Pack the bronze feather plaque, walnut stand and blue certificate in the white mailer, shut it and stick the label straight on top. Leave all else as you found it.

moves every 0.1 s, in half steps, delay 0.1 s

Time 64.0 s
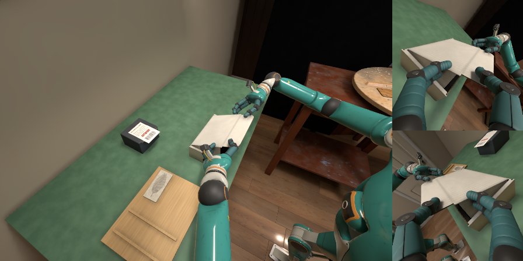C547 R552629395431534436459554573056t500457646i512523645m488538647e659628407 L524626348520534592584446502054t500543645i512483644m488461646e514601220

Ri500517502m500503500 Li500478502
R501500502i500513501m500502500 Li500484501
Ri500507500
R500500500503500501500t500496500i500507500m500505500 L502502499498500501500t500504500i500492500m500495500
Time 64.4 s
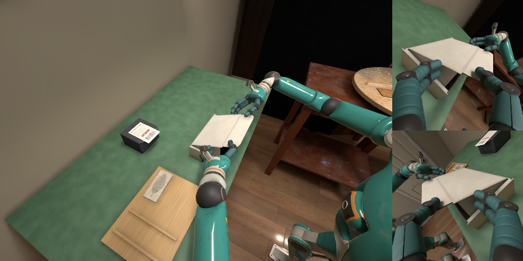C547 R552629396432534435458555572066t500457646i512539647m488541647e658628407 L524626348522534592584446500066t500543645i512461647m488459647e514603219

R502502499506502499500t500495500 L502502499496498504500
R504504498513502498500t500495500 L504504498492498511500i500496500
R507506496521504498500e521478510 L507506496487498518500
R509510495530504496500t500498500 L509510495482496522500e498434514
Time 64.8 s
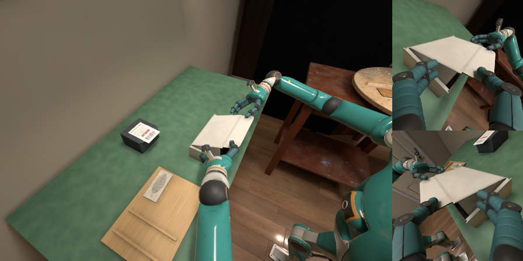C547 R553629395432539438459550576075t500453646i512545647m488545647e659627408 L525628348519539590587450503074t500546645i512455647m488455647e514599220

R510510493533506495500 L513510494480494526500e500438518
R510510493534506496500 L511510495478494527500e500460522
R512512492536506495500 L511514495476494528500e498478523
R512512492536506495500 L512512496476494528500e498482532
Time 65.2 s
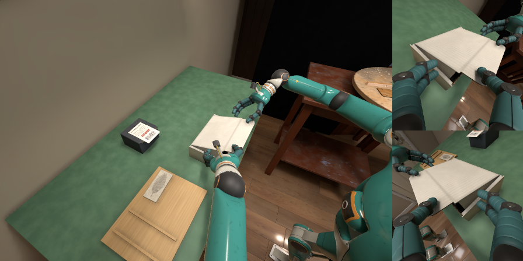C547 R554632395431553451463533587076t500452646i512545647m488545647e665620410 L527630346508553584594467512075t500546645i512455647m488455647e514588223

R510512493536506495500t500500499 L512512496477494530500e498484537
R510514493535506494500 L512512496479494529500e498484537
R510514493535506494500t500501500 L512512496478494527500
R510514493536506495500 L512514496476494528500
